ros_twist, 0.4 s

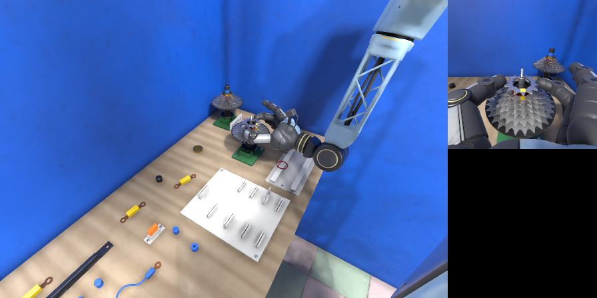R 696 -139 146, 95 32 -2, 32 -95 0, 56, tips 0 -42 167, 30 94 176, 0 37 168, -30 95 176. Camera 184 282 597, 64 -39 -66, -53 -85 -1

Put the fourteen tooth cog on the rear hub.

twist: {linear: {x: 0.004, y: 0.002, z: -0.009}, angular: {x: -0.01, y: 0.03, z: 0.00}}
gripper: {position: 0.041}
thumb: {thumb_x: 0.000, thumb_y: 0.000, thumb_z: 0.000}
index: {index_x: 0.000, index_y: 0.000, index_z: 0.000}
middle: {middle_x: 0.000, middle_y: 0.000, middle_z: 0.000}
ring: {ring_x: 0.000, ring_y: 0.000, ring_z: 0.000}
